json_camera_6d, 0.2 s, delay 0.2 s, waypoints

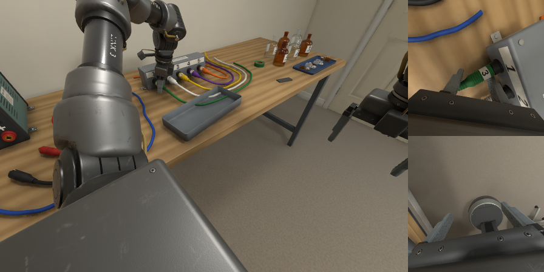R 344 33 363, 0 72 70, 62 55 -57, 110. L -198 -230 774, -26 61 75, 2 -77 64, 56. Camera 1227, 0 -72 -70
{"right": {"position": [0.344, 0.033, 0.363], "rotation": [0.787, -0.429, 0.443, 0.617, 0.548, -0.565], "gripper": 0.110}, "left": {"position": [-0.198, -0.230, 0.774], "rotation": [-0.964, -0.187, -0.189, 0.025, -0.771, 0.637], "gripper": 0.056}}

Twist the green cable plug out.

{"right": {"position": [0.344, 0.033, 0.362], "rotation": [0.788, -0.429, 0.441, 0.616, 0.549, -0.565], "gripper": 0.110}, "left": {"position": [-0.200, -0.233, 0.772], "rotation": [-0.971, -0.061, -0.231, -0.077, -0.836, 0.544], "gripper": 0.047}}
